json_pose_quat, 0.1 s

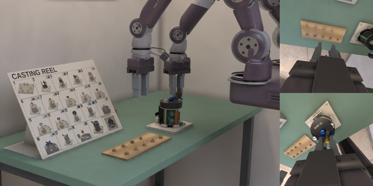R 417 19 1001, 0 0 -100, -44 -90 0, 22. L 416 266 1037, -1 1 -100, -1 -100 -1, 32. Base. Camera -415 1456 1348, 56 -80 -21, -82 -58 1
{"right": {"position": [0.417, 0.019, 1.001], "rotation": [0.002, 0.974, -0.226, -0.001], "gripper": 0.022}, "left": {"position": [0.416, 0.266, 1.037], "rotation": [0.003, -1.000, 0.003, 0.003], "gripper": 0.032}, "base": [0.000, 0.000, 0.000]}

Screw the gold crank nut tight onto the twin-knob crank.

{"right": {"rotation": [0.002, 1.000, 0.021, -0.001]}}
